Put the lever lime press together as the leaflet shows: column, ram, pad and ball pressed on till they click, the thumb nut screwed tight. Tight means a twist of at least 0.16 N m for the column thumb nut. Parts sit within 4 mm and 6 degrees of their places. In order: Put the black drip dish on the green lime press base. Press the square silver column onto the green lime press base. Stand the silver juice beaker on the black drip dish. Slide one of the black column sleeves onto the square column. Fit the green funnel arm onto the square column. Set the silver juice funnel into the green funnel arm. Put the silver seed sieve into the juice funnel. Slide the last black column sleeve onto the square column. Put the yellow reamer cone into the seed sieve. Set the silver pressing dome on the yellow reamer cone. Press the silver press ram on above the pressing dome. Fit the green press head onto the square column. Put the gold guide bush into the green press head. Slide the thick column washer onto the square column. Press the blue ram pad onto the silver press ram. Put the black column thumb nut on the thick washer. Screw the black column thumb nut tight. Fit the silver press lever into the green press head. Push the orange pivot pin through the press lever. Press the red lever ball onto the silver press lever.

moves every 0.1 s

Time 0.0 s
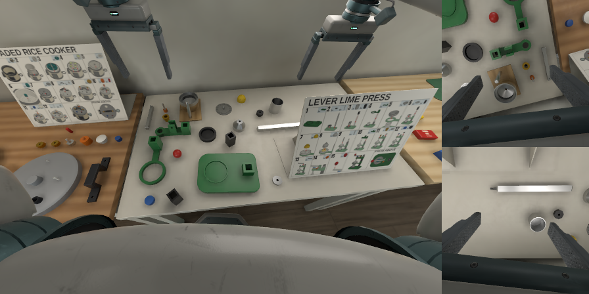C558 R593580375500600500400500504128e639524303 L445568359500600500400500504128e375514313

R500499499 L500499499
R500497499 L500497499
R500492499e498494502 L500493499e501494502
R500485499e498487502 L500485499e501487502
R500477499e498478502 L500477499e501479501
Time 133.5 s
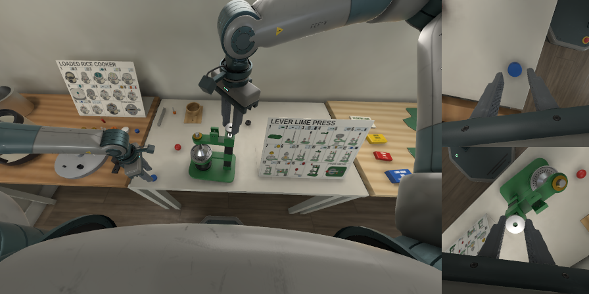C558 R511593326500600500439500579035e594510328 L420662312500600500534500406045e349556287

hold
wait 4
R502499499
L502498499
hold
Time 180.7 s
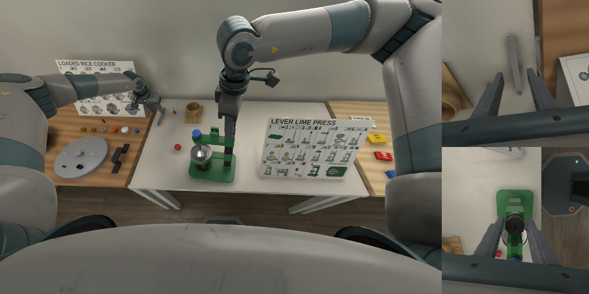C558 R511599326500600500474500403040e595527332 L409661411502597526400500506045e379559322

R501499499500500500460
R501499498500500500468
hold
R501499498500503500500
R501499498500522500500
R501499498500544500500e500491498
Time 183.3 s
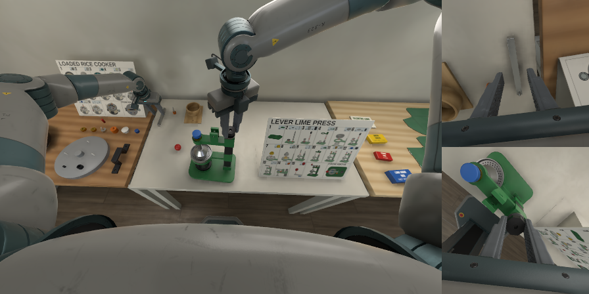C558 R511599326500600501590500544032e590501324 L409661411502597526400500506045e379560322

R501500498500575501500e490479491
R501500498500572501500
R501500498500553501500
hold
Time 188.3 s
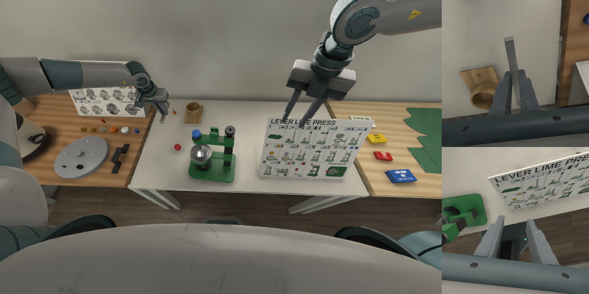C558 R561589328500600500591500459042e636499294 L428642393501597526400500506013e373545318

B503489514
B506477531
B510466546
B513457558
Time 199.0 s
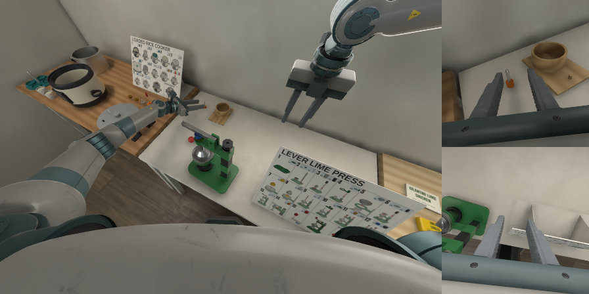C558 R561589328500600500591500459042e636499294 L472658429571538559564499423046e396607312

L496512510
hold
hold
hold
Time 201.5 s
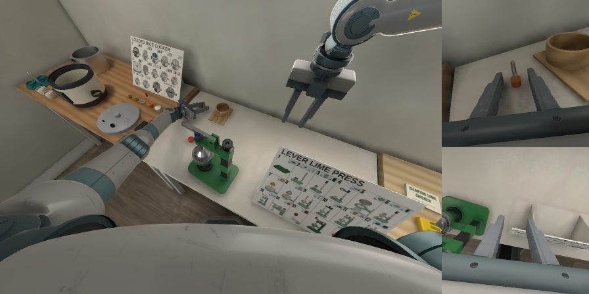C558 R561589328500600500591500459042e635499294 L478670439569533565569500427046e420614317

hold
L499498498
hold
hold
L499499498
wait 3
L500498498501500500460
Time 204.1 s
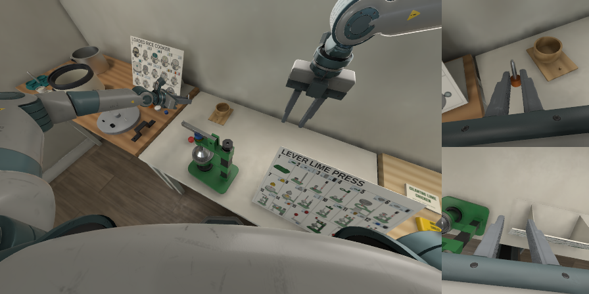C558 R561589328500600500591500459042e635499294 L457639415556560557571500430018e371564314

L459456450485497513500
L462455448486497513500
L465455446485498513500
L469455444485498514500
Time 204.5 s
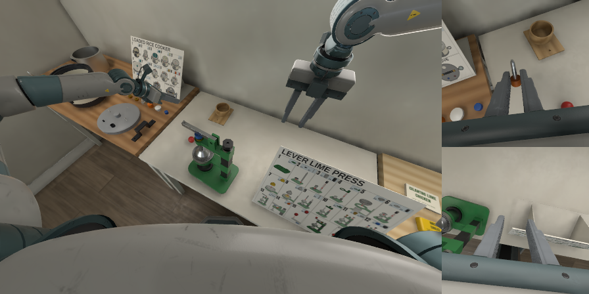C558 R561589328500600500591500459042e636499294 L444626399546574549574499433018e360550305

L473455441485498514500
L479456438485498513500e487467480
L484457436485498513500e490466482
L491459433484498513500
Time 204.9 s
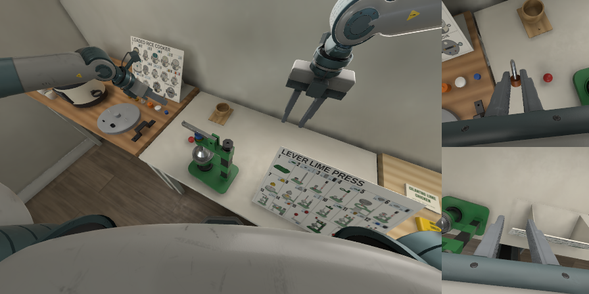C558 R561589328500600500591500459042e636499294 L437613381533586538576499435018e354540297

L497461431484498513500
L506464430484498513500
L514468430484498513500
L524473431484499513500e520469521
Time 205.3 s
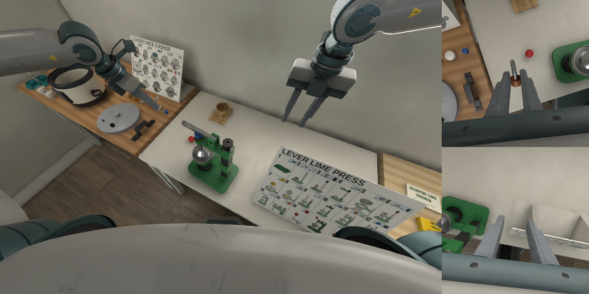C558 R561588328500600500591500459042e636499294 L437602360521595524578499437018e354531295

L532477433484498512500e529467530
L540483435484498512500e539465539
L546488438484498512500e548466546
L551493442484498512500e559468552
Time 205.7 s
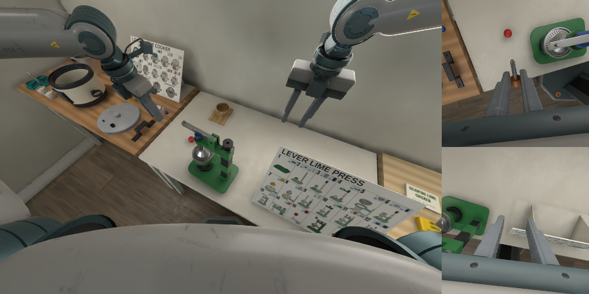C558 R561589328500600500591500459042e636499294 L448597340508599508580498440018e364521305

L555496446484498512500e569472555
L558499449484498511500e577477555
L560501451484498511500e582482552
L560503452484498511500e586487548
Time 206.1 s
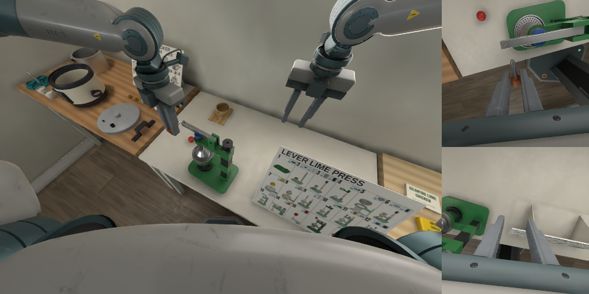C558 R561589328500600500591500459042e635499294 L465596323495600491581499442018e386513321

L559505453484498510500e586495543
L556508456486498509500e581500536
L548512462488498507500
L532516474
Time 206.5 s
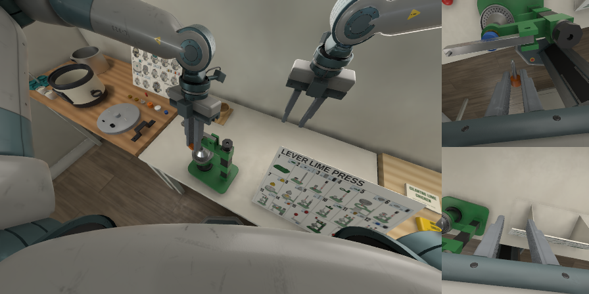C558 R560589328500600500591500459042e635499294 L483599310485596476583499444018e412511333

L517517485
L506513493
hold
hold
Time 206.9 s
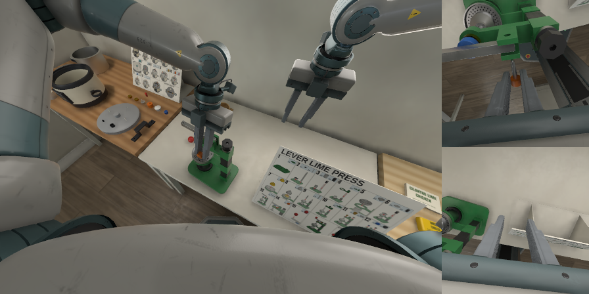C558 R560588328500600500591500459042e635499294 L487603306483595472583498445018e418514336

L499500499
hold
hold
hold
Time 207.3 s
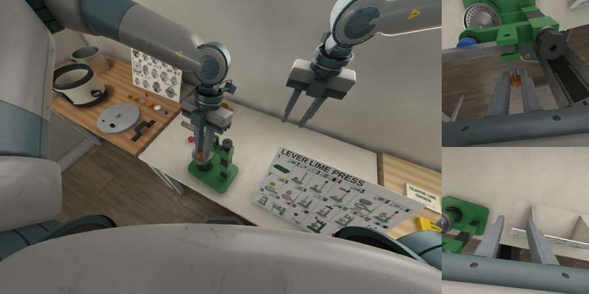C558 R560588328500600500591500459042e635499294 L487603306483595472583498445018e418514336

hold
hold
L499500500
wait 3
L501499502
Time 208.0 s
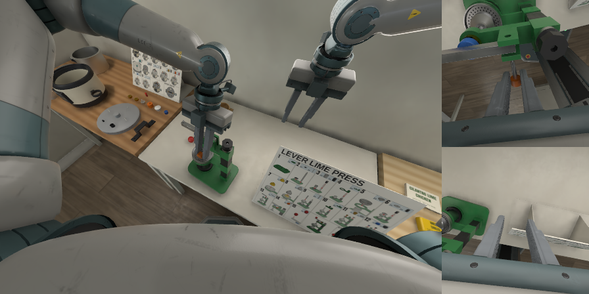C558 R561589328500600500591500459042e635499294 L487603307483595472583498445018e418514336

L503499505
L505499507
L505499507
L503499505
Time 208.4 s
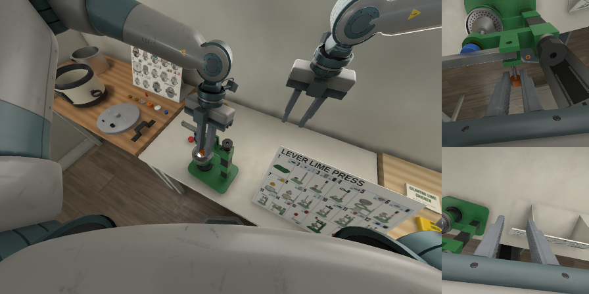C558 R561589328500600500591500459042e635499294 L489603309483595472583498444018e419515337

hold
hold
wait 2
L501499502
L502499504
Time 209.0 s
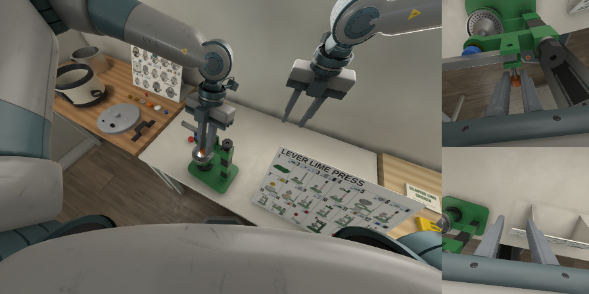C558 R561588328500600500591500459042e635499294 L489603310484595472583498444018e420515337

L504499506
L504500506
L502500505
hold
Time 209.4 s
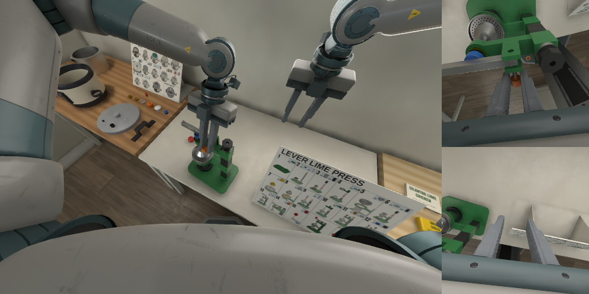C558 R561588328500600500591500459042e635499294 L490603311483595472583498445018e421515337

hold
hold
L499500499501500500511
hold
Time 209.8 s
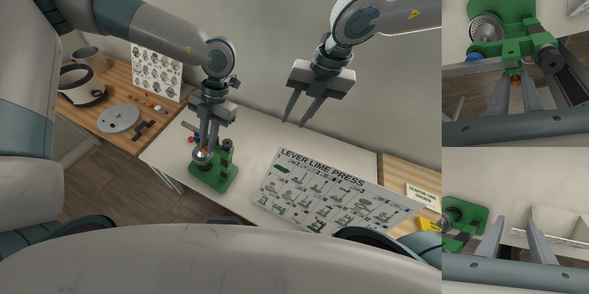C558 R560589328500600500591500459042e635499294 L491603312484595472583498444029e421515337

hold
hold
hold
L498500498503500498500
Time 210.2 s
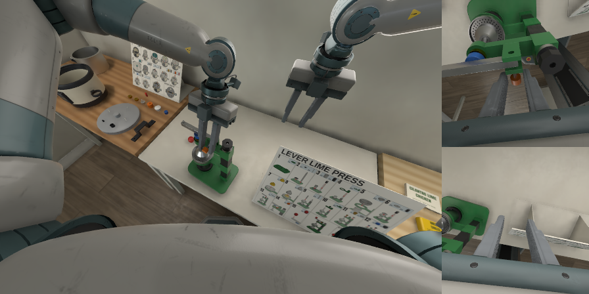C558 R560588328500600500591500459042e635499294 L491603312483595473583499444029e421515337

L498500497506500496500
L496501495512500493500
L496501493515499491500
L495501492517500490500
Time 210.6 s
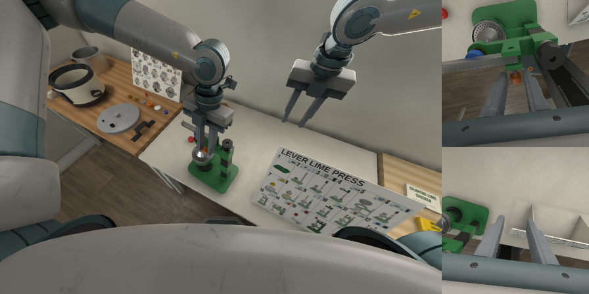C558 R561589328500600500591500459042e635499294 L490604311490598485583500445029e418512335

L496501492516500490500
L496500494513500492500
L498500495509500494500
L498500497505500496500
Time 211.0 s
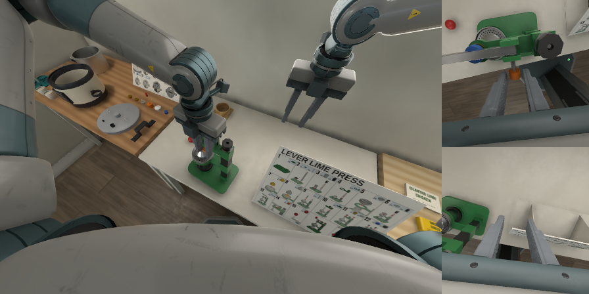C558 R561588328500600500591500459042e635499294 L489604309498600498583500445029e414509333

hold
L499499499
hold
hold
L499499499500500500471
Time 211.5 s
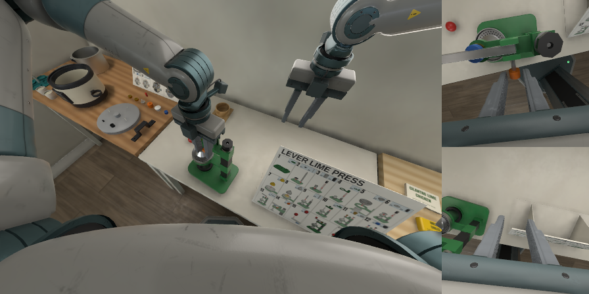C558 R561589328500600500591500459042e635499294 L489604309500600500583500444029e413509333

hold
hold
hold
L499499499499500501500
L500498499497500503500e505498501
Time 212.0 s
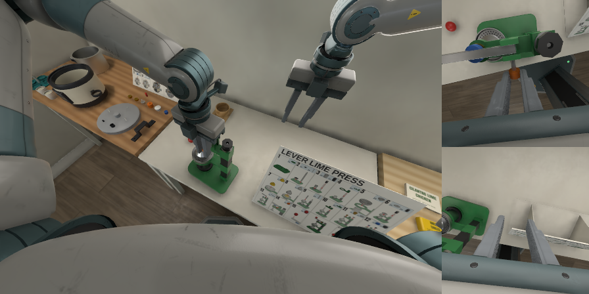C558 R561588328500600500591500459042e635499294 L489604309500600499583500444018e412509333

L500497500494500504500
L501496500492499506500
L501496500491500506500
L501496499491500506500
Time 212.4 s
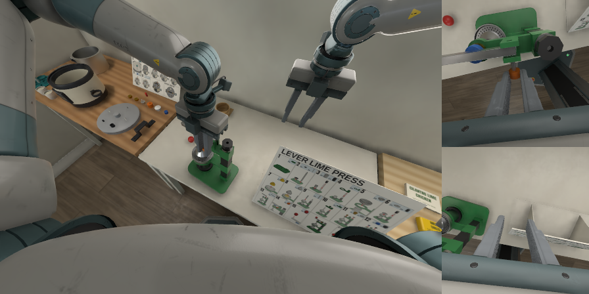C558 R561588328500600500591500459042e635499294 L489603310495600492583500445018e415509333

L501497500493500504500
L501498501495500503500
L501499503
L502500504
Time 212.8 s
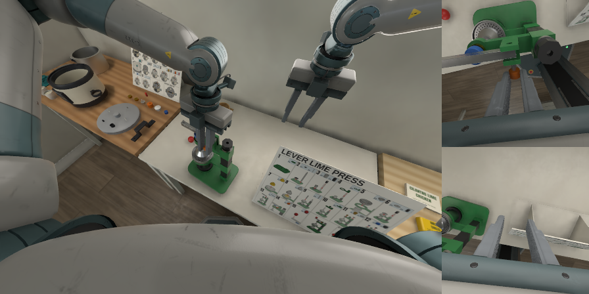C558 R561588328500600500591500459042e635499294 L490602310491598486583500445018e417510334

L502500503
hold
hold
hold
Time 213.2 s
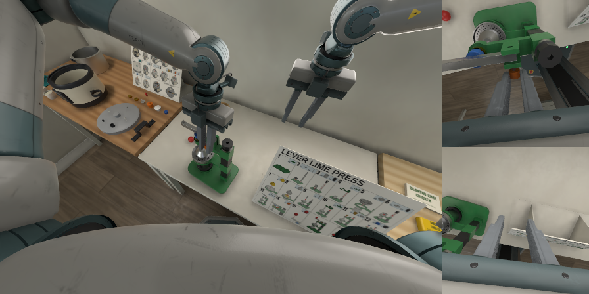C558 R561588328500600500591500459042e635499294 L491602311490598485583500445018e418510335

hold
L500500501
L501500502
L502500503
L503500504
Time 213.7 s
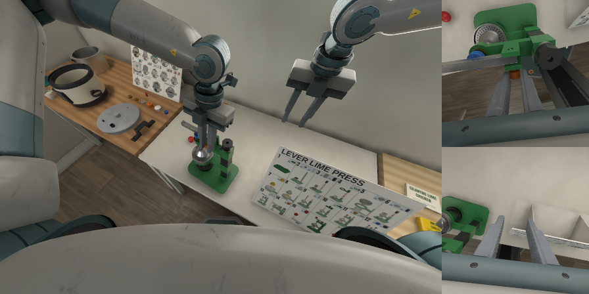C558 R561588328500600500591500459042e635499294 L491602312490598485583500445018e418510335

L503500504
L503500504
hold
hold
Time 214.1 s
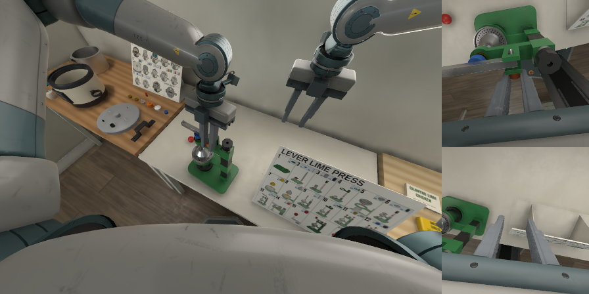C558 R561588328500600500591500459042e635499294 L492602313490598485583500445018e419511335

hold
L499500500500500500511
hold
hold
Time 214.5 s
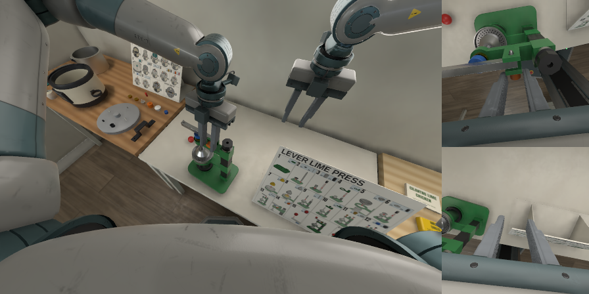C558 R561588328500600500591500459042e635499294 L492603314490598485583500445029e419511335

L499499499
L499497498
L500490499
L501482501
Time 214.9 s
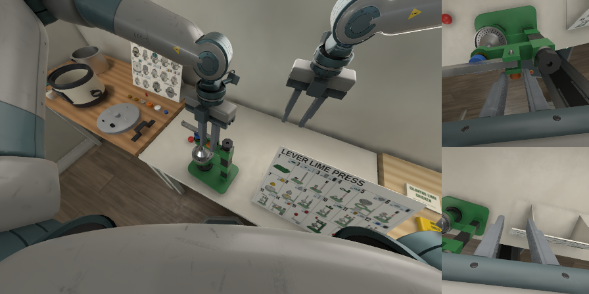C558 R561588328500600500591500459042e635499294 L492601314490598485583500445029e419510335

L502475506
L503473511
L506476523501498499500e499490496
L508482535502496499500e501494498
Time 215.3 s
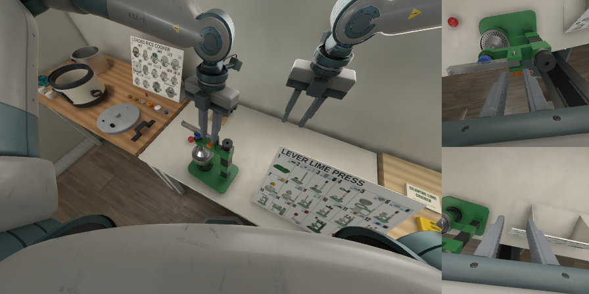C558 R561588328500600500591500459042e635499294 L494594318491598485584500445029e418507333

L508491549502493499500e501501501
L506502559503492499500
L498517562503491498500
L490531560504491498500
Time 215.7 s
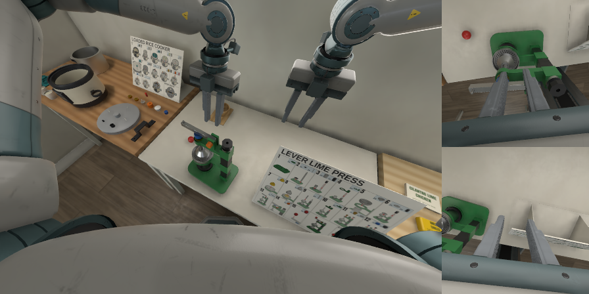C558 R560589328500600500591500459042e635499294 L495595336493599487588500453029e418508334

L481543553504490498500
L475550546505490498500
L470555539505490499500
L468558534505490499500e479535503
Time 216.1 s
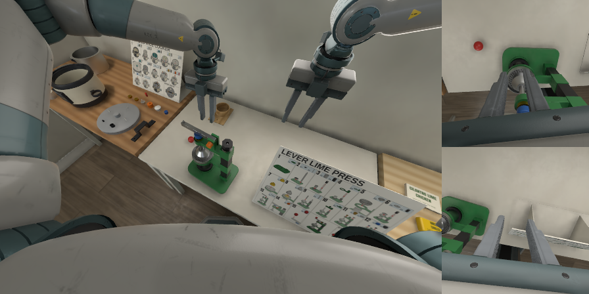C558 R561588328500600500591500459042e635499294 L488610351496599490593500462029e413519336

L466560529505490499500e478535501
L466562525504490499500e479534500
L464562522504490499500
L464562520504491499500
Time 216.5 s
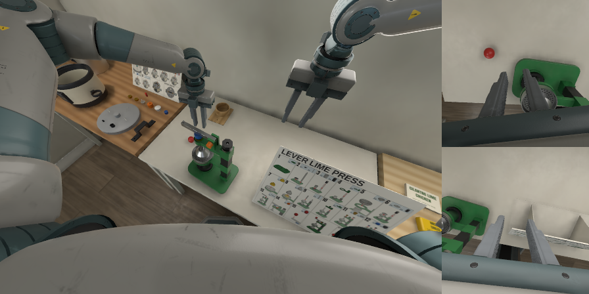C558 R561589328500600500591500459042e635499294 L478630359498600493596500473029e406530336

L463562518505490499500
L464562517505491499500
L465559515505491499500
L468553514504492499500
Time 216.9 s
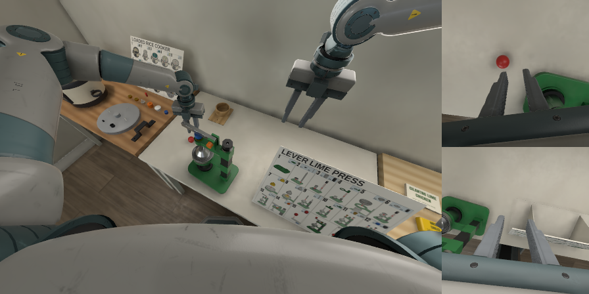C558 R561589328500600500591500459042e635499294 L468647364499600497598500481029e399541335

L474543511503493500500
L481531508503495500500
L489518504502497500500
hold
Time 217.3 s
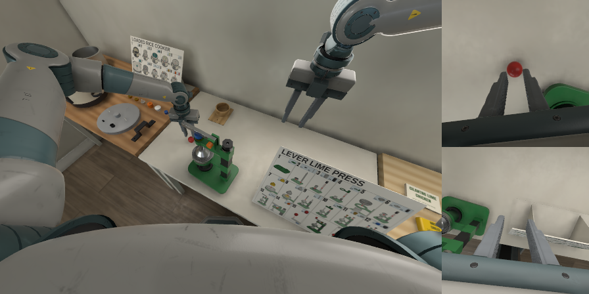C558 R561589328500600500591500459042e635499294 L461659368500600500599500488029e396549333

hold
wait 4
L501499499
hold
hold
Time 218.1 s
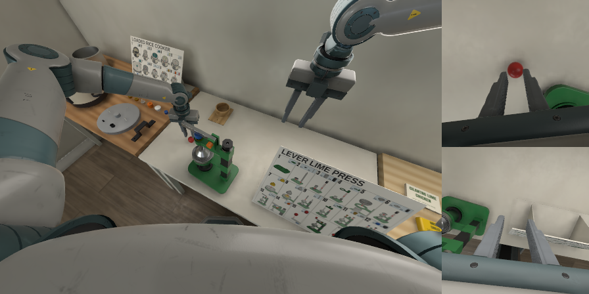C558 R561589328500600500591500459042e635499294 L461660368500600500599500488029e396549333

hold
L500499499500500500532
hold
hold
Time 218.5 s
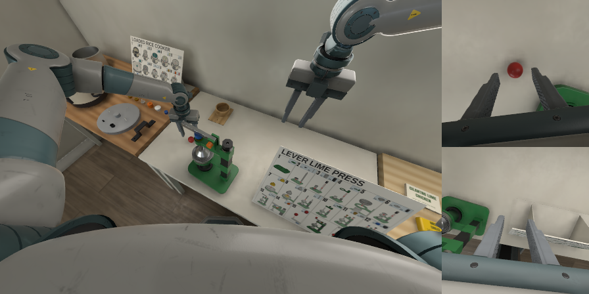C558 R561589328500600500591500459042e635499294 L461660368500600500599500488061e396549333

hold
L500500499
L500506499e506503503
L500514499
L500522499
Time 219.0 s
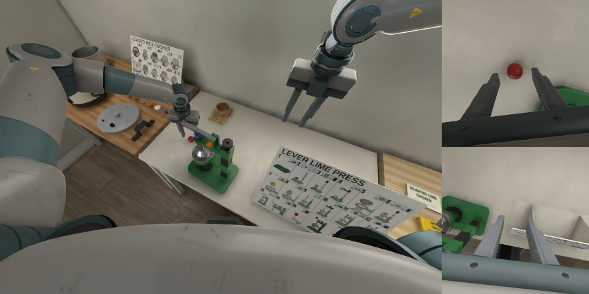C558 R561588328500600500591500459042e635498294 L461662368500600500599500488061e397549334

L500525499
L500524499
L499520499
L499513499
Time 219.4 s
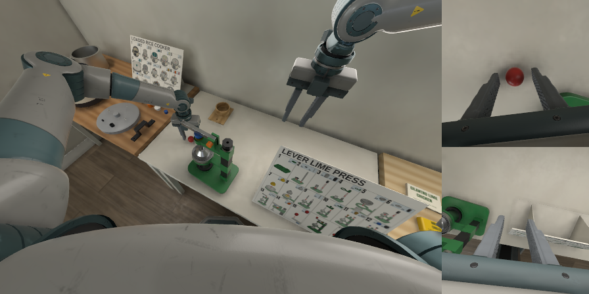C558 R561588328500600500591500459042e635498293 L461669368500600500599500488061e399554334

hold
hold
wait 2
L500499499500500500460
L500499499500500500460
